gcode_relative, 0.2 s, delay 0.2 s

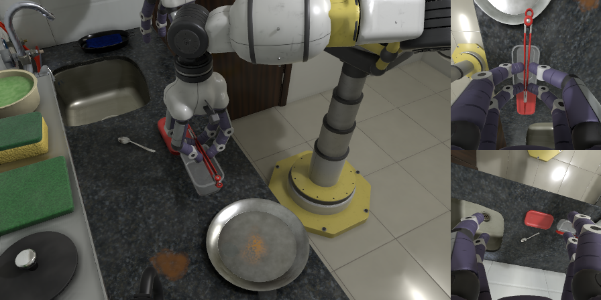R 715 -206 1108, 0 0 -100, -5 100 0, 202, tips 29 -117 235, 29 116 235, -29 116 235, -29 -116 235. L 834 76 977, 0 0 -100, 97 -23 0, 7, tips 29 17 232, 29 -15 232, -29 -16 232, -29 15 232. Camera 1198 647 1663, -43 -54 -72, -78 62 0

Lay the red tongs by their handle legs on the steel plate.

T1 G91 G1 X0.0 Y0.1 Z0.0
T2 G91 G1 X3.2 Y41.2 Z0.6 A0.0 B0.0 C0.0 S0.0
T2 M100 (thumb) 0.0 -1.0 -1.0
T2 M100 (index) 0.0 2.1 -1.1
T2 M100 (middle) 0.0 2.1 -1.0
T2 M100 (ring) 0.0 -2.1 -1.0
